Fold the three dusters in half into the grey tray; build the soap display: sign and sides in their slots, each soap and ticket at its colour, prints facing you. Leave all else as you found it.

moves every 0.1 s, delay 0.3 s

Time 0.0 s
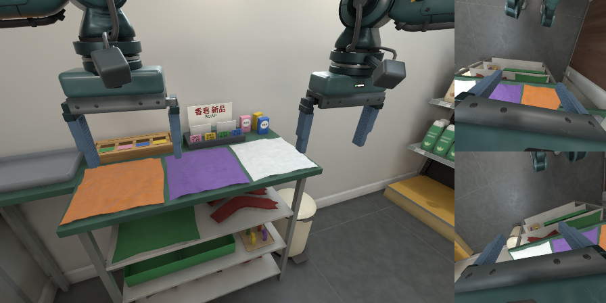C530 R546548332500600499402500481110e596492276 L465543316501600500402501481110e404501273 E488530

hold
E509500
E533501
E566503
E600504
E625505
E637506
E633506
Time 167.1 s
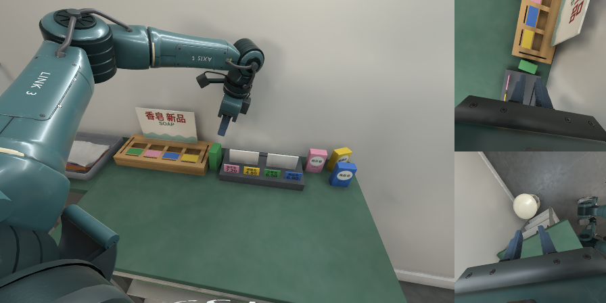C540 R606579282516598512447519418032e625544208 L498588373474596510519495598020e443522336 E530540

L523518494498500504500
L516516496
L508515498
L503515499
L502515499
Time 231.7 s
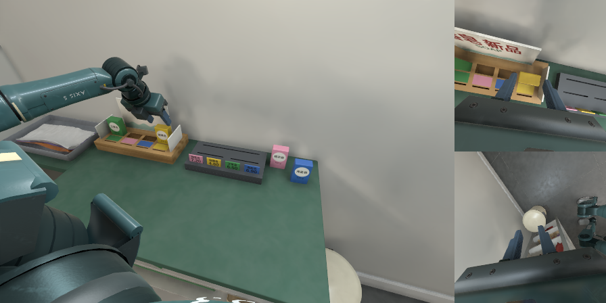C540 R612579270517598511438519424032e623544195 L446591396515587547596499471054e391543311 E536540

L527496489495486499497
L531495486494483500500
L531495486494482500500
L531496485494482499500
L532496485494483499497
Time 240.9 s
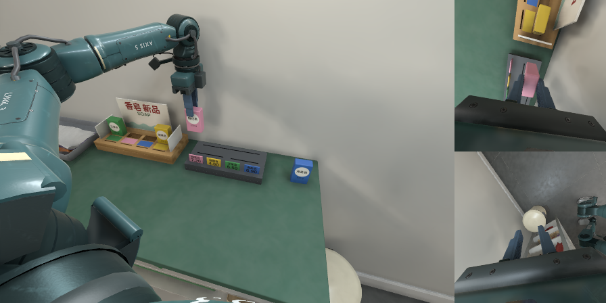C540 R612579270517598511438519424032e623544195 L472579389501600502528498596026e419532334 E536540

L465500509
L466500509
L466500509
L465500510
L465501509
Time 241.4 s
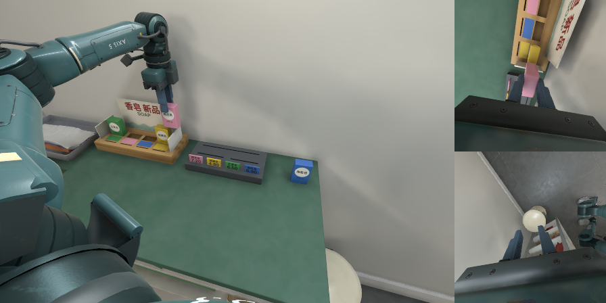C540 R612579270517598511438519424032e623544195 L453579394501600501528499596026e412533331 E536540

L465501509
L465500509
L466500509
L470504508
L474507508
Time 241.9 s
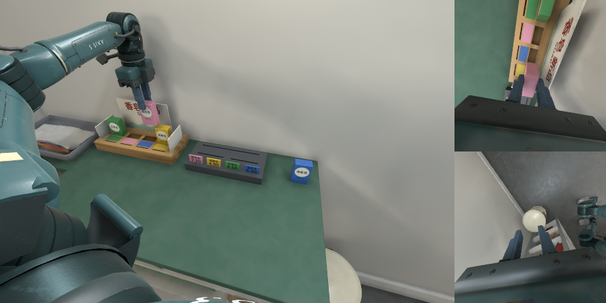C540 R612579270517598511438519424032e623544195 L434579400501600501528499596026e409534329 E536540

L475508508
L477509507
L486513505
L495516503
L500517501
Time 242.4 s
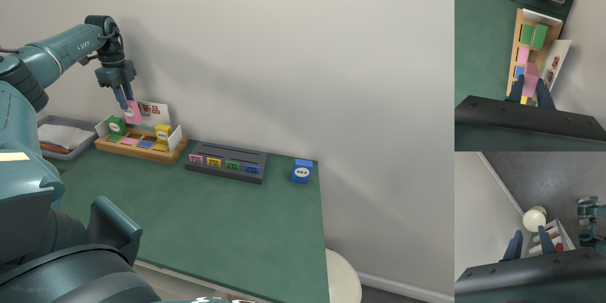C540 R612579270517598511438519424032e623544195 L419582405501600501528499596026e410535330 E536540

L500517500
L500517500
L499516501
L500510501
hold
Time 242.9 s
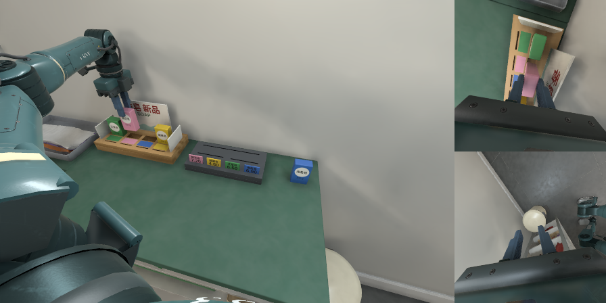C540 R612579270517598511438519424032e623544195 L415591406501600501528499596026e411538330 E536540

hold
hold
L499501499
L499502500
L500503500500500501500
L500502500
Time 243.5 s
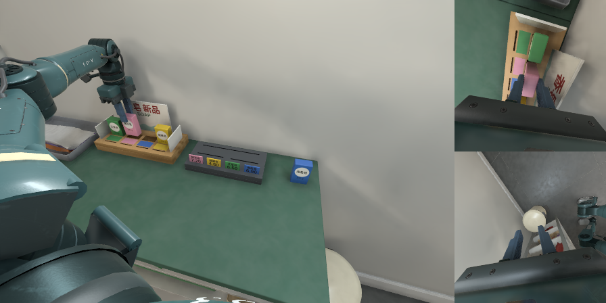C540 R612579270517598511438519424032e623544195 L415595406501600501528498596026e412538331 E536540

L499502500
L499502500501500500500
L500502500
hold
hold
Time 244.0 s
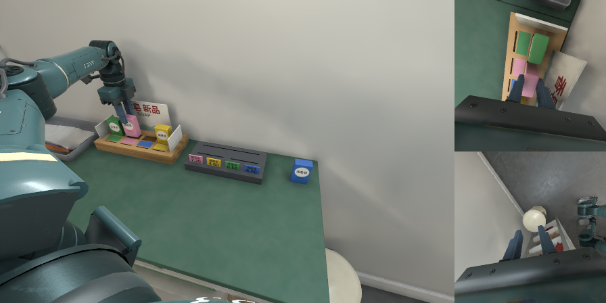C540 R612579270517598511438519424032e623544195 L415596406500600501528499596026e411539331 E536540

hold
hold
L501500500
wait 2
L500500500
L500501500
L500502500
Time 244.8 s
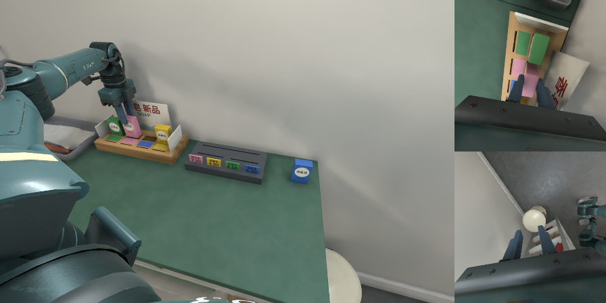C540 R612579270517598511438519424032e623544195 L415597406500600502528498596026e411539330 E536540

L500502500
L500502500
L500502500
L500502500
L500502500
L500502500
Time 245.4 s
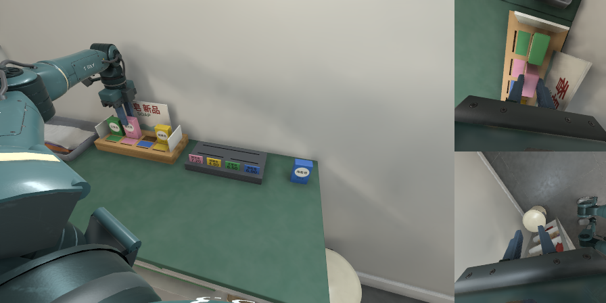C540 R612579270517598511438519424032e623544195 L415598406500600502528498596026e411539330 E536540

L501502500
hold
L500501500
L500502500
L500502501
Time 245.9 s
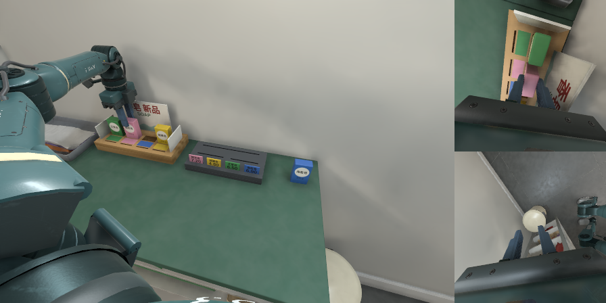C540 R612579270517598511438519424032e623544195 L415599406500600502528498596026e411540330 E536540

L500502501
L500502500
hold
L500502500
L500502500
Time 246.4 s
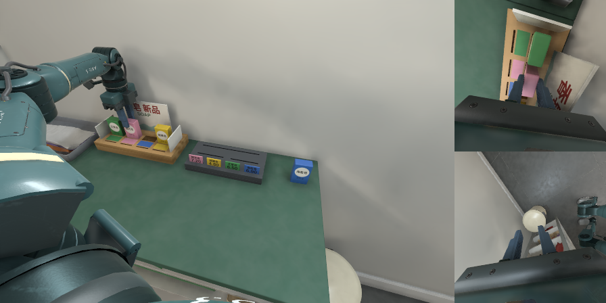C540 R612579270517598511438519424032e623544195 L415600407500600502528498596026e412540331 E536540

L500502500
L500500500
hold
hold
hold
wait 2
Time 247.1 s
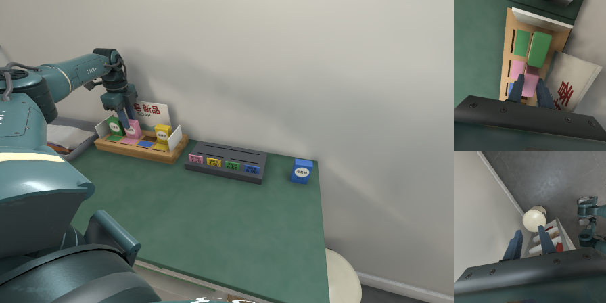C540 R612579270517598511438519424032e623544195 L415601407500600502528498596026e412540331 E536540

hold
hold
L500500500500500500510
L500500500500500500508
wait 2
L500496500
L500489499
L500484499
L500482500
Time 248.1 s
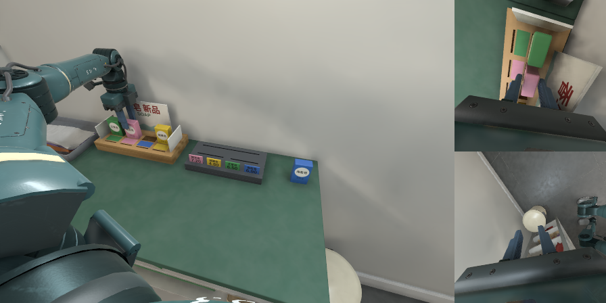C540 R612579270517598511438519424032e623544195 L415601407500600502528498596034e411540331 E536540

L500486500
hold
hold
hold
L514497490
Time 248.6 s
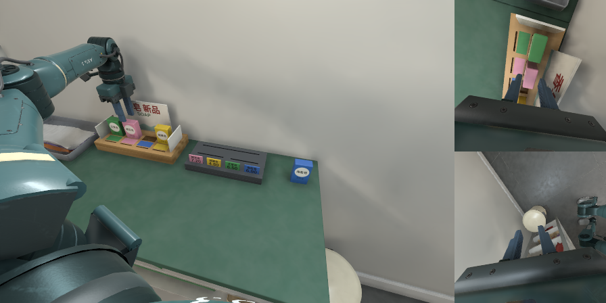C540 R612579270517598511438519424032e623544195 L415593406500600502528498596034e411538330 E536540

L529494481499500500503
L535492477
L536494477498500500500
L538497481
L540500485
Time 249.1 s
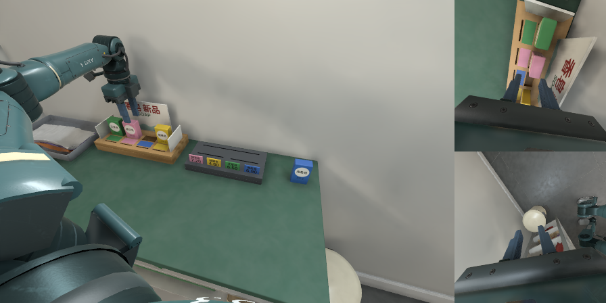C540 R612579270517598511438519424032e623544195 L422592401500600502528499596037e407538328 E536540

L541501487500499499500
L542501488
L542501488
L542502488
L541502487e513494509
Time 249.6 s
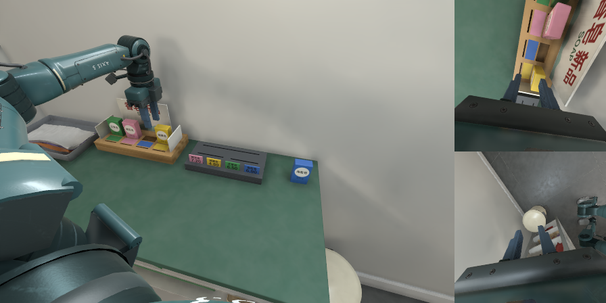C540 R612579270517598511438519424032e623544195 L443590392500600501527499596037e405539326 E536540

L541501487e514494510
L541500488
L542501488
L541502488500499500500
L541501488
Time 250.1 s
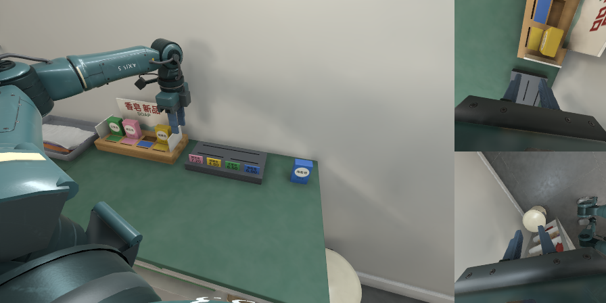C540 R612579270517598511438519424032e623544195 L465591384500600500527500596037e411537330 E536540

L541501487
L542501487
L542501488
L542501488e528495510
L541501488
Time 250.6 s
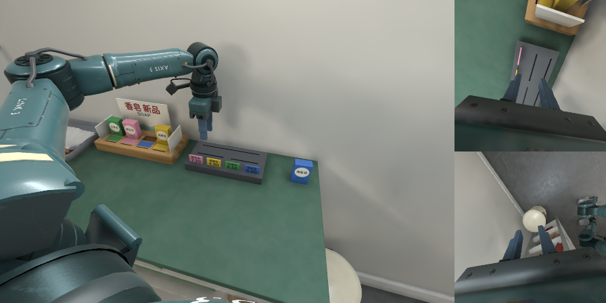C540 R612580270517598511438519424032e623544195 L487592377500600500526500596037e422536336 E536540

L541501488
L541501488500499500500
L541501487
L541501487
L541502487501500499500
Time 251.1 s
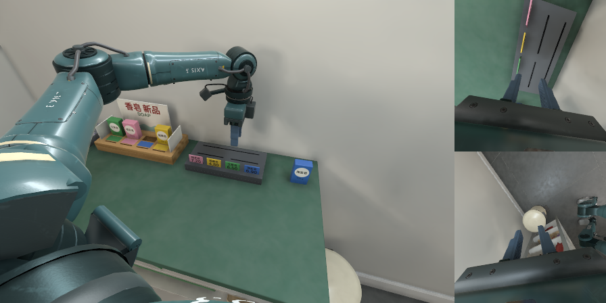C540 R612580270517598511438519424032e623544195 L509593370499600500526500596037e438535341 E536540

L541501488
L541501488
L542501488500499500500
L541502488e540499495
L535507491e534501494
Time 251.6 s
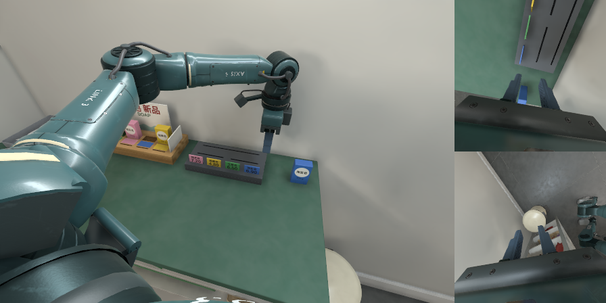C540 R612580270518598511438519424032e623544195 L533593362500600500526500597037e460535343 E536540

L528512494
L524516495
L523515495
L515509497
hold
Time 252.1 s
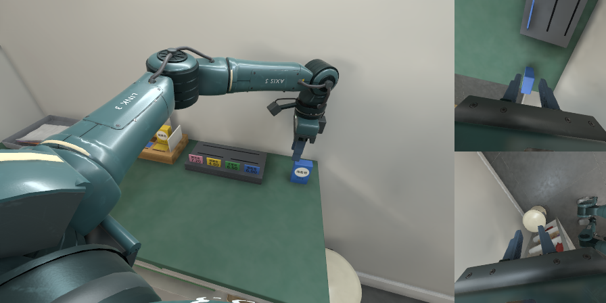C540 R612579270518598511438519424032e623544195 L549597357499600500525500597037e475536340 E536540

hold
L499500500
hold
L500502500
L500505500
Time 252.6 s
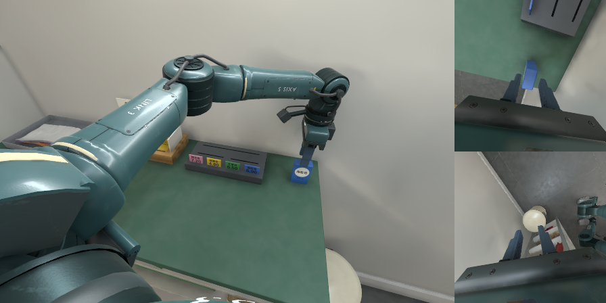C540 R612579270517598511438519424032e623544195 L554600356500600500525500597037e482538338 E536540

L500506500
L500506500
L500506500
L499506500
L499506500
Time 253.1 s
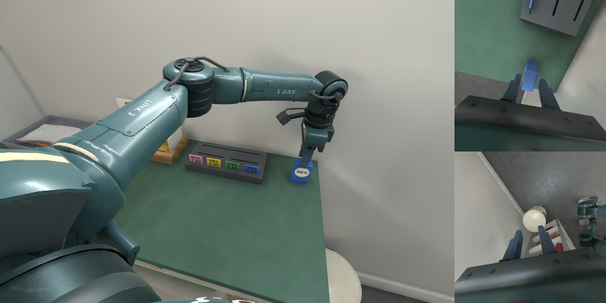C540 R612579270517598511438519424032e623544195 L554602356500600500525500597037e482539338 E536540

L500506500
L500506500
L500505500
hold
L500501500
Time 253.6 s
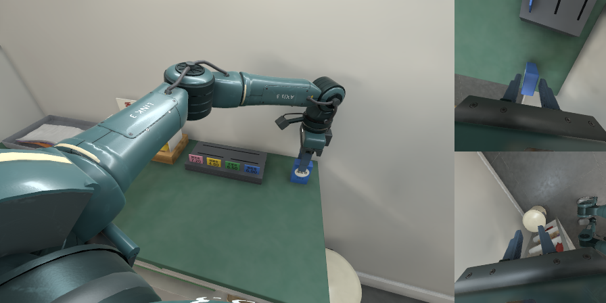C540 R612579270517598511438519424032e623544195 L554605356500600500525500597037e482540338 E536540

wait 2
L500500500500500500496
hold
L500500500500500500496
hold
L500500500500500500496
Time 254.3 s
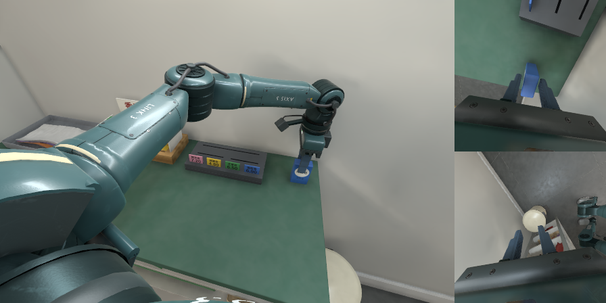C540 R612579270517598511438519424032e623544195 L554606356500600500525500597033e482541338 E536540

hold
L500500500500500500496
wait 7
L500492500
L500483500
L500478500
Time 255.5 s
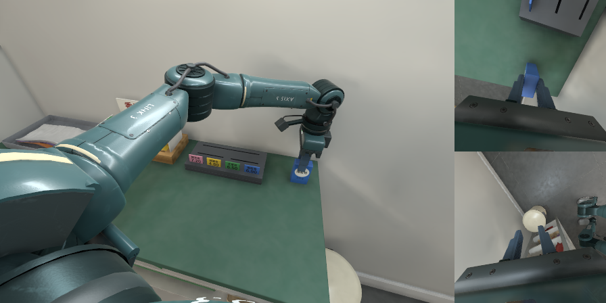C540 R612579270517598511438519424032e623544195 L554606356500600500525500597026e482541338 E536540

L499478501
L490480505
L480481510500501499500
L475481512
L475481512501501500500
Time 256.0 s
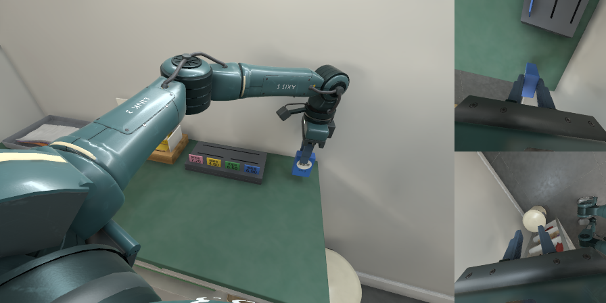C540 R612579270517598511438519424032e623544195 L553597356500600500525500597026e481537338 E536540

L475481512
L474483513
L470488513500501500500
L465493513
L462495512
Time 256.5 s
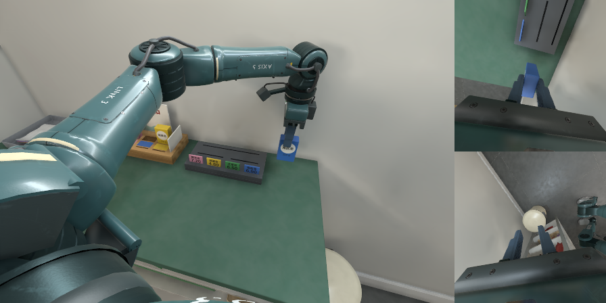C540 R612579270517598511438519424032e623544195 L539587364501600502526498597026e467532342 E536540

L462496512
L463496512
L463496512
L462496512
L462496512
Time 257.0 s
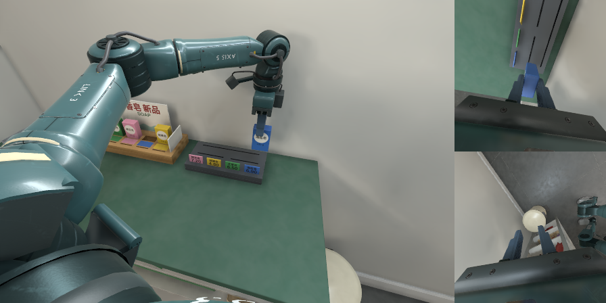C540 R612579270517598511438519424032e623544195 L522584370501600502527498596026e453531343 E536540

L462495512e473497494
L462495512499501500500
L463496512
L463496513
L462496513
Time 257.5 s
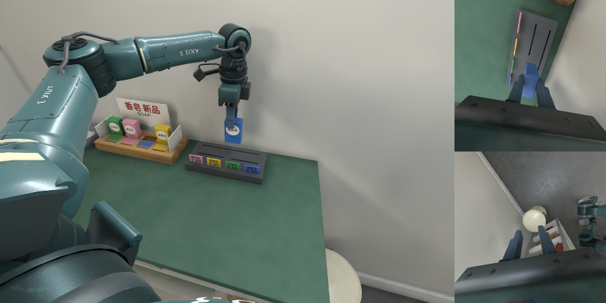C540 R612579270517598511438519424032e623544195 L502582377501600502527498596026e437531341 E536540

L462496512
L462496512
L463495512
L463495512
L462496512
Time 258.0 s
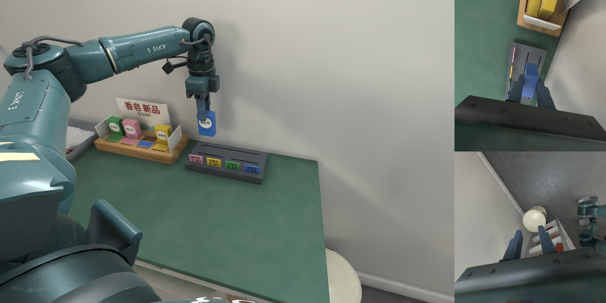C540 R612579270517598511438519424032e623544195 L482580384501600501528498596026e424532337 E536540

L462498512
L463499511
L462499511
L462499511
L463500511
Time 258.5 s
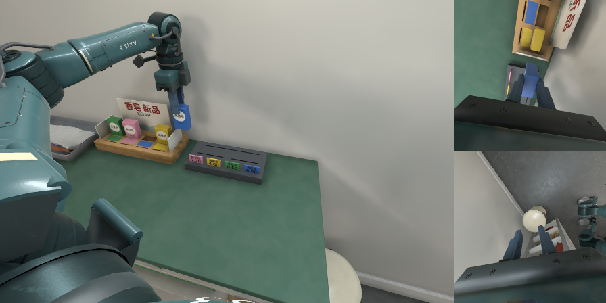C540 R612579270517598511438519424032e623544195 L462578391501600501528498596026e415534333 E536540

L463500511
L462499511
L464500510
L474503507
L484507505
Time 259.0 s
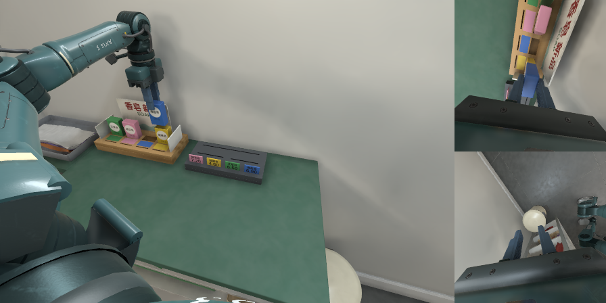C540 R612579270517598511438519424032e623544195 L440578398501600502528498596026e410535329 E536540

L490508504
L491509504
L494514502e500500501
L498518501e499501500
L500519500e498504499
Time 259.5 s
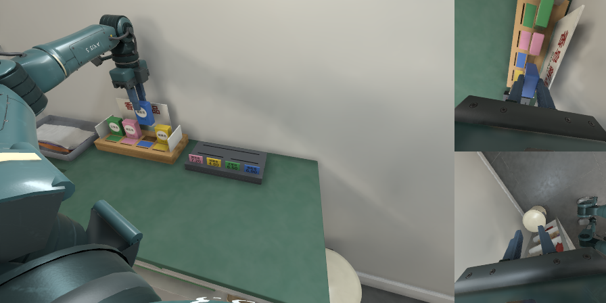C540 R612579270517598511438519424032e623544195 L430581402501600502528498596026e409536329 E536540

L501520500e499504499
L501520500
L500519500
L500512500
hold
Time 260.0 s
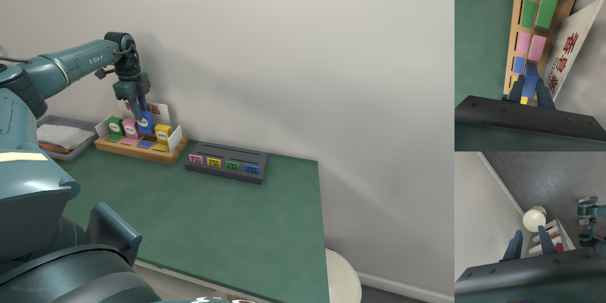C540 R612580270517598511438519424032e623544195 L430592402501600502528498596026e409538329 E536540

L500499500
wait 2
L500500500
L500501500500501501500
L500502500
L501502500
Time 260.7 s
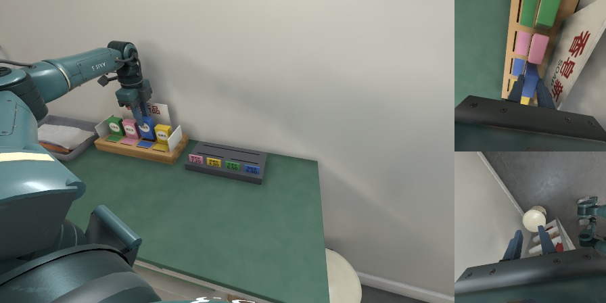C540 R612580270517598511438519424032e623544195 L430595402501600502528498596026e409539329 E536540

L500502500500500501500
L500502499
hold
hold
hold
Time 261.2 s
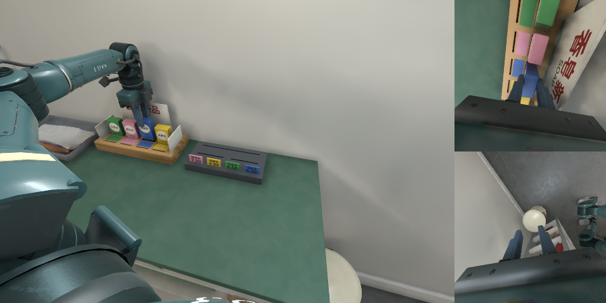C540 R612580270517598511438519424032e623544195 L430597402499600502529498596026e409539329 E536540

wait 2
L500500500
L500500501500499500500
L500501501
L501501500
L500502500
L500502500
L500502500
L500502500
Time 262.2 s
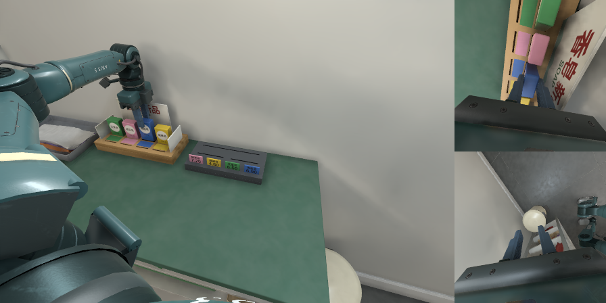C540 R612580270517598511438519424032e623544195 L430597402499600502528498596026e409539329 E536540

hold
L500501500
L500502500
L500502500
L500502500
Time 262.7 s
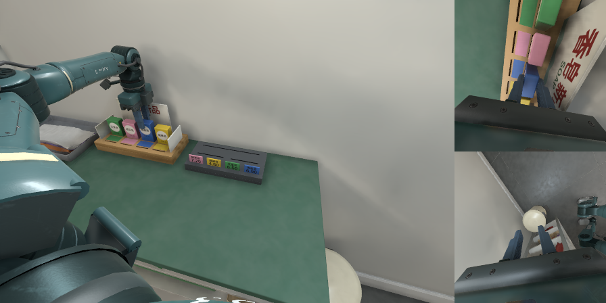C540 R612580270517598511438519424032e623544195 L430598402499600502528499596026e409539329 E536540

L500502500
L500502500
L500502499
hold
L500502500
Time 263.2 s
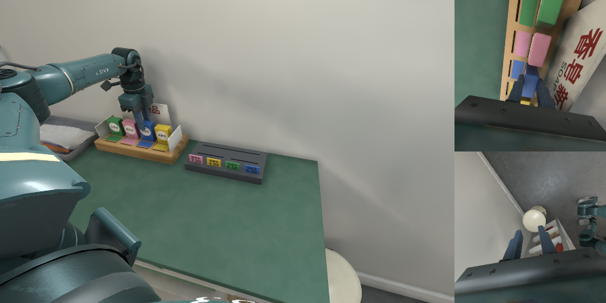C540 R612580270517598511438519424032e623544195 L430600402499600502528498596026e409540329 E536540

L500502500
L500502500
L500501500
L500502500
hold
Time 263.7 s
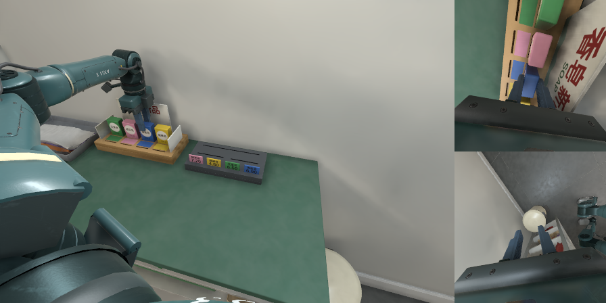C540 R612580270517598511438519424032e623544195 L430601402499600502528498596026e409540329 E536540

L500500500
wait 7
L500500500501500500510
L500500500501500500508
L500500500500500500500
hold
L500499500
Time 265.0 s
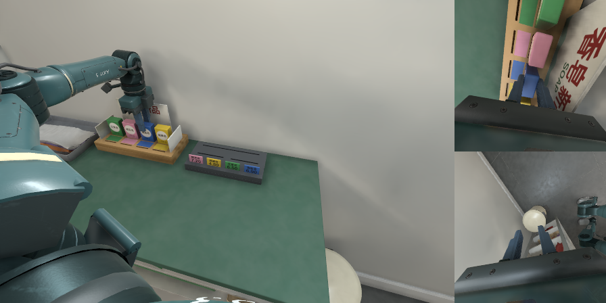C540 R612580270517598511438519424032e623544195 L430601402499600503528498596034e409540329 E536540

L500493500
L500486500
L500483499
L500484499
L500490500
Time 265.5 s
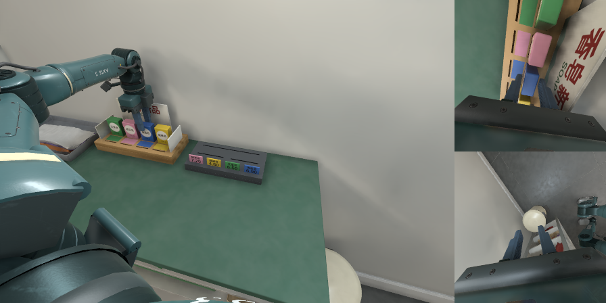C540 R612580270517598511438519424032e623544195 L430599402499600502528498596034e409540329 E536540

L500496500
hold
hold
L513499490500500500496
L526498479
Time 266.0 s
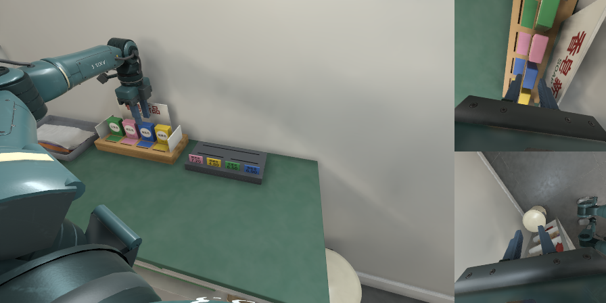C540 R612580270517598511438519424032e623544195 L430593402499600502528498596034e408538328 E536540

L531497474499500500496
L531498474498500499496
L532498475
L532499475499501499495
L533502479
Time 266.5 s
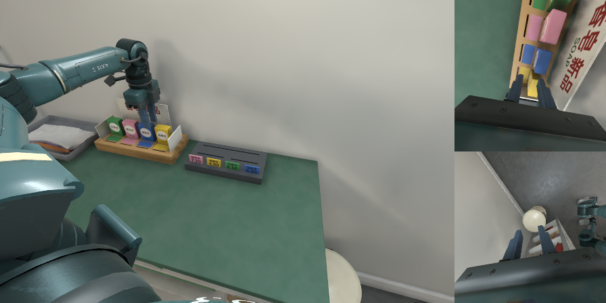C540 R612580270517598511438519424032e623544195 L440592393499600502528499596026e405539326 E536540

L534506483
L535507486
L535508486
L534508485e512496508
L534507485500500500497
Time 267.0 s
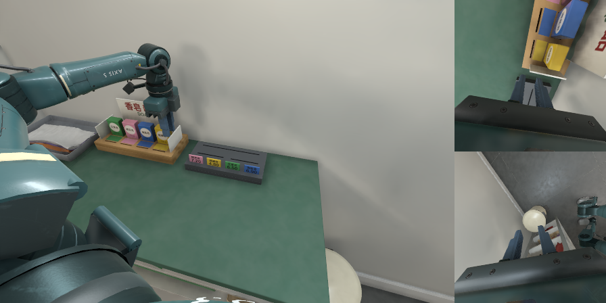C540 R612580270517598511438519424032e623544195 L457593381500600501529499596021e405539326 E536540

L535506486
L535508486
L534508486
L532508486
L523510491
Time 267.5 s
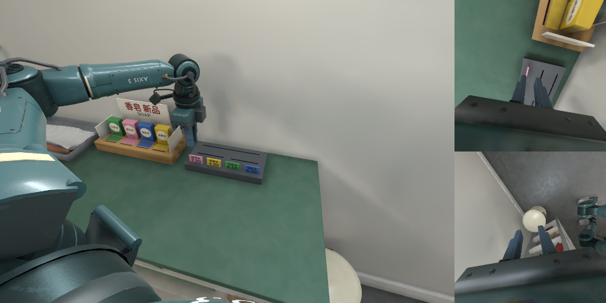C540 R612580270517598511438519424032e623544195 L476597373500600500529500596018e412538331 E536540

L513513495
L507514498
L506513498
L504508499
L501503500
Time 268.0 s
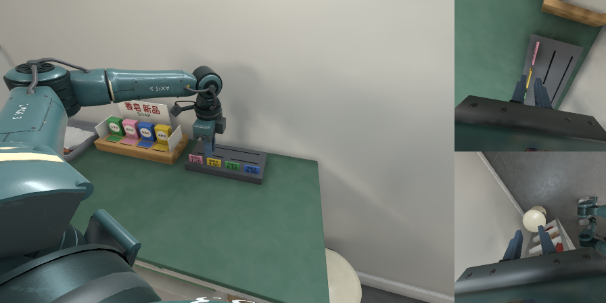C540 R612580270517598511438519424032e623544195 L488603368500600500529500596018e420539335 E536540

hold
hold
L500501500
L500503500
L500505500
L500506500
